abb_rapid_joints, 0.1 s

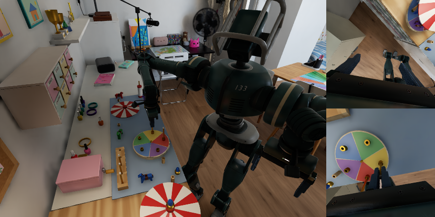R joints 101 77 -109 135 -94 83 -92, 310 -287 103, -1 -1 -100, -50 -87 1, 7. L joints -16 120 31 122 -60 85 -138, 344 303 268, 0 0 -100, 0 -100 0, 110. Torso joints 418. Base. Camera 795 296 744, -57 -58 -58, -71 70 -1
T_ROB_R: MoveAbsJ [101.1,77.1,-109.2,135.3,-94.1,83.0,-92.1], vmax, fine, tool0;
T_ROB_R: g_MoveTo 6.9;
T_ROB_L: MoveAbsJ [-16.0,119.8,30.5,121.9,-59.6,84.5,-137.5], vmax, fine, tool0;
T_ROB_L: g_MoveTo 110.0;
Set_torso [417.7];
Set_base [0.0,0.0,0.0];

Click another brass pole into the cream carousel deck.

T_ROB_R: MoveAbsJ [100.5,77.5,-109.4,135.6,-95.0,82.0,-92.0], vmax, fine, tool0;
T_ROB_R: g_MoveTo 0.0;
T_ROB_L: MoveAbsJ [-16.1,119.7,30.4,121.9,-59.7,84.5,-137.6], vmax, fine, tool0;
